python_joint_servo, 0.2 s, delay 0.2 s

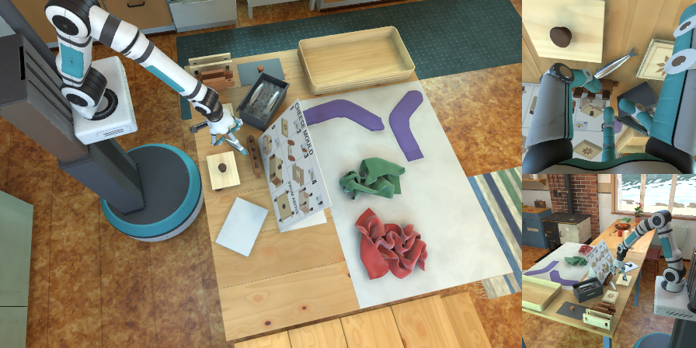R joints 29 17 123 12 29 -77, 490 -210 139, 22 0 -98, 78 60 17, 36, tips 0 -30 133, 113 -37 129, 14 19 133, -14 19 133, -109 -35 133. Torso joints 678. Base. Camera 396 -846 1252, 14 36 -92, 95 -32 2
arm.servo_j([0.511, 0.300, 2.148, 0.216, 0.512, -1.338])
arm.gripper.move(0.036)
arm.move_thumb(0.000, -0.030, 0.133)
arm.move_index(0.113, -0.037, 0.129)
arm.move_middle(0.014, 0.019, 0.133)
arm.move_ring(-0.014, 0.019, 0.133)
arm.move_little(-0.109, -0.035, 0.133)
torso.move(0.678)
base.move(0.000, 0.000, 0.000)

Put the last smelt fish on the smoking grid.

arm.servo_j([0.410, 0.490, 2.018, 0.021, 0.604, -1.075])
arm.gripper.move(0.031)
arm.move_thumb(0.000, -0.026, 0.132)
arm.move_index(0.112, -0.037, 0.130)
arm.move_middle(0.013, 0.018, 0.132)
arm.move_ring(-0.014, 0.019, 0.132)
arm.move_little(-0.113, -0.036, 0.129)
